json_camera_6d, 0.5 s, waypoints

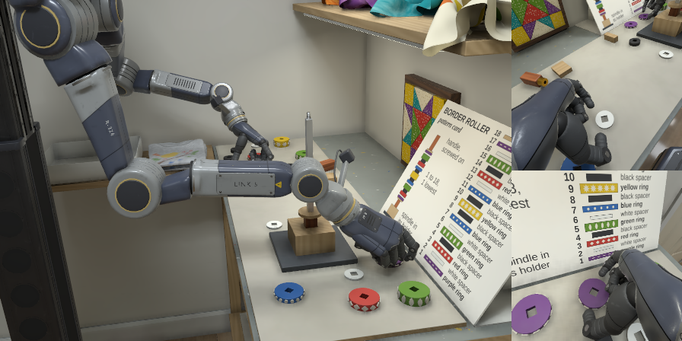R 256 162 1007, 29 68 68, 84 15 -52, 38, tips 15 10 114, 15 83 115, 6 44 75, -10 40 66, -22 39 60. L -14 0 1417, -10 99 -11, -95 -6 30, 27, tips 16 -18 106, 16 -76 108, 7 -44 74, -10 -40 66, -22 -39 59. Base. Camera 544, -5 -93 -35
{"right": {"position": [0.256, 0.162, 1.007], "rotation": [0.452, -0.722, 0.524, 0.842, 0.152, -0.517], "gripper": 0.038, "thumb": [0.015, 0.010, 0.114], "index": [0.015, 0.083, 0.115], "middle": [0.006, 0.044, 0.075], "ring": [-0.010, 0.040, 0.066], "little": [-0.022, 0.039, 0.060]}, "left": {"position": [-0.014, 0.000, 1.417], "rotation": [-0.292, -0.132, -0.947, -0.951, -0.061, 0.302], "gripper": 0.027, "thumb": [0.016, -0.018, 0.106], "index": [0.016, -0.076, 0.108], "middle": [0.007, -0.044, 0.074], "ring": [-0.010, -0.040, 0.066], "little": [-0.022, -0.039, 0.059]}, "base": [0.000, 0.000, 0.000]}

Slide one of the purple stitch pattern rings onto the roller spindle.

{"right": {"position": [0.260, 0.174, 1.013], "rotation": [0.451, -0.722, 0.524, 0.842, 0.149, -0.519], "gripper": 0.037, "thumb": [0.015, 0.012, 0.112], "index": [0.015, 0.081, 0.112], "middle": [0.006, 0.044, 0.074], "ring": [-0.010, 0.040, 0.067], "little": [-0.021, 0.039, 0.060]}, "left": {"position": [-0.014, -0.001, 1.417], "rotation": [-0.281, -0.141, -0.949, -0.955, -0.055, 0.291], "gripper": 0.027, "thumb": [0.016, -0.018, 0.107], "index": [0.016, -0.075, 0.107], "middle": [0.007, -0.044, 0.074], "ring": [-0.010, -0.040, 0.066], "little": [-0.021, -0.039, 0.059]}, "base": [0.000, 0.000, 0.000]}
